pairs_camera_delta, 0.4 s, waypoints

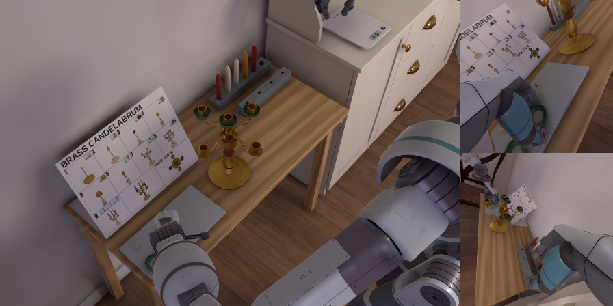R 338 -453 1704, 1 62 79, -99 12 -8, 37, tips 22 29 153, 30 87 155, 5 87 155. L -172 265 1641, 2 59 81, 31 76 -57, 68, tips 22 -14 153, 30 -102 155, 6 -102 155. Base. Camera 1485, -1 -61 -79

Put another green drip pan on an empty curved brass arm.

R: position x=+0 y=+0 z=+0 thumb thumb_x=+0 thumb_y=+0 thumb_z=+0 middle middle_x=+0 middle_y=+0 middle_z=+0 | L: position x=+0 y=+2 z=+3 rotation rx=+0.0 ry=-0.1 rz=+0.0 grip=-2 thumb thumb_x=+0 thumb_y=-2 thumb_z=+1 index index_x=+0 index_y=+1 index_z=+0 middle middle_x=+0 middle_y=+2 middle_z=+0 | base forward=+0 left=+0 turn_left=+0.0
